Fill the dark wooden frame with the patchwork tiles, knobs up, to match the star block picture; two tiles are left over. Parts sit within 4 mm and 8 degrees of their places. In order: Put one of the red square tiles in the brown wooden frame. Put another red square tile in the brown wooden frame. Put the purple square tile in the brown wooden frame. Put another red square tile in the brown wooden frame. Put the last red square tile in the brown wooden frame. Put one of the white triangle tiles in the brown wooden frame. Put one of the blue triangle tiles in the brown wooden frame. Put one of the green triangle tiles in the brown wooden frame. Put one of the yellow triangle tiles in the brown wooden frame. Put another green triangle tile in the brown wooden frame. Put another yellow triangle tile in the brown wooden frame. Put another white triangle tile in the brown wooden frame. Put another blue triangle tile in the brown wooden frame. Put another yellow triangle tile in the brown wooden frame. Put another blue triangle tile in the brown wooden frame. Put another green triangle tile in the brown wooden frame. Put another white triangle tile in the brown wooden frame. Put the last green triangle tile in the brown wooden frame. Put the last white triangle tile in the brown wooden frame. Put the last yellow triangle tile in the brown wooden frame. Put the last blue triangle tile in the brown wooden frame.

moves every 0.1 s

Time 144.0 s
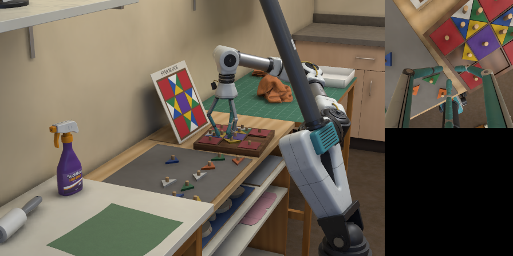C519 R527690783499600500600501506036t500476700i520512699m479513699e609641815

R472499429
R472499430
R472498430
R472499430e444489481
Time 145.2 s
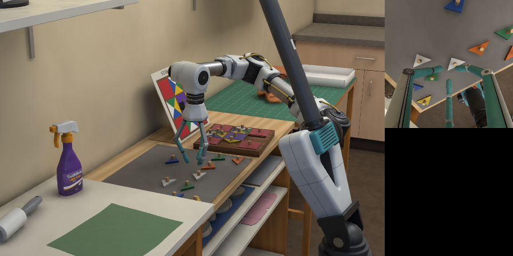C519 R499690715500600500600500506036t500476700i521512699m479513699e554627788

R473499430
R472499430
R472502431
R473506433
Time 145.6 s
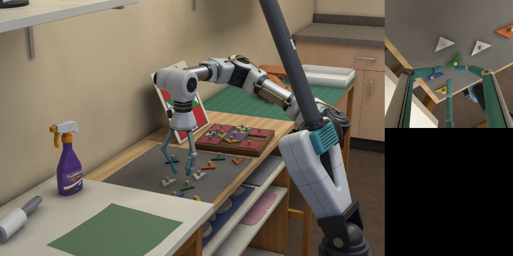C519 R490690693500600500600500506036t500476700i521512699m479513699e539625769

R478514445
R484519458
R491520476
R496516488
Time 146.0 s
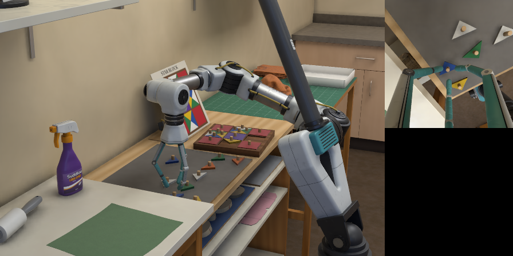C519 R485696680500600500600500506036t500476700i521512699m479513699e531627756

hold
R501504499500500500500
hold
hold
hold
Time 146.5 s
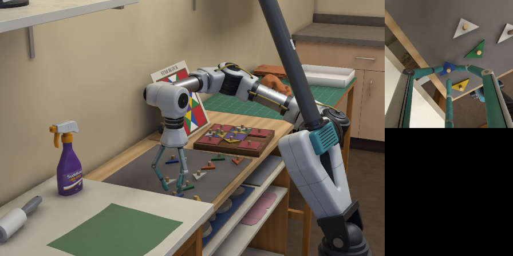C519 R485698679500600500600500506036t500476700i521512699m479513699e530629756

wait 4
R500500499
hold
hold
R500506499t500506499i496498500m504497500
R499512499t500512499i491495500m509495500
R499515500t500512500i490494500m509494500
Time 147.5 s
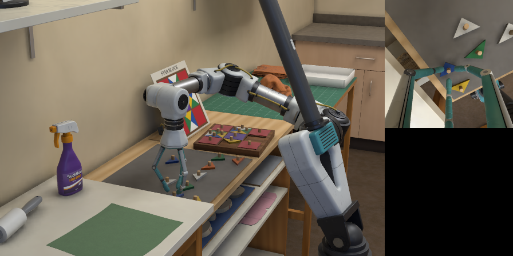C519 R484699679500600500600500506031t500479699i519511699m481511699e530630756

R500513499t500505500i491495500m509495500e498506501
Rt500503499i495497498m505497498
R501503499t500502500i499500500m501500500
Rt500501500i499500500m501500500
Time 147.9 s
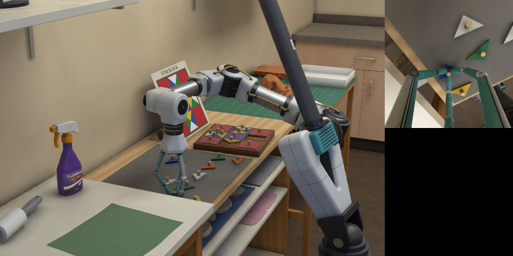C519 R484703679500600500600500506010t500488699i510505699m490506698e530631756

Rt500505499i492496498m507496498
Rt500510496i486492494m514492494
R500499499t500512495i484490493m517490493
hold
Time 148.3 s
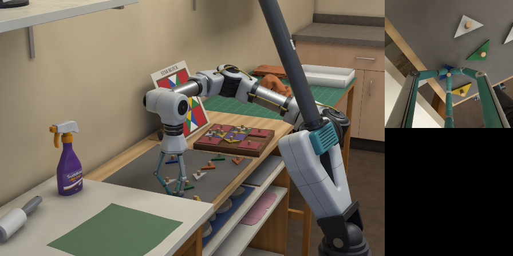C519 R484704679500600500600500506007t500490698i508505698m491505698e530631756

hold
R500489499i485492494m515491494
R501479500
R505466507
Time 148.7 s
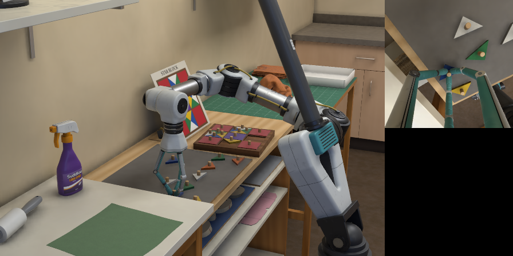C519 R484701680500600500600500506007t500491698i508505698m491505698e530630756

R510461518
R518467536500499500500
R525478550
R530489560500497500500
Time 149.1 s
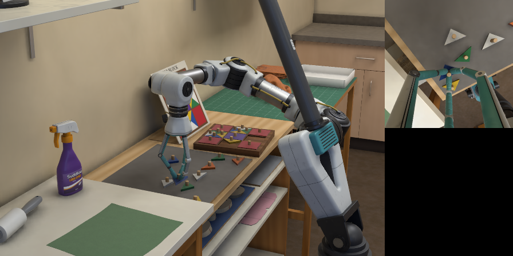C519 R488691687500600500600500507007t500491698i508505698m491505698e536625764

R531494564500497499500
R532498566501496499500e542506557
R532499565501496499500
R532499565501495499500
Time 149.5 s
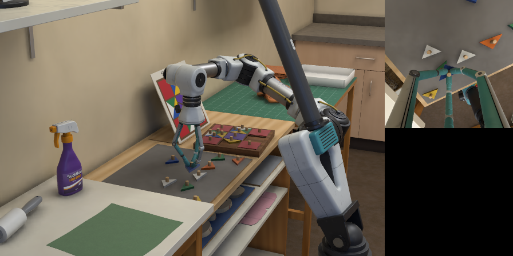C519 R497689708499600500599501510007t500491698i508505698m491505698e550626783

R532499564501495499500
R532499565500496499500
R532499565500496499500
R532499565501496500500e557515538
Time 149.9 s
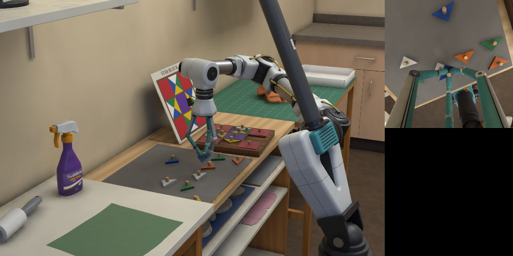C519 R509689732500600499599500516007t500491698i508505698m491505698e567631799

R532499565501496500500e560514534
R532499564501496500500
R532499564501496499500
R532499564501495499500
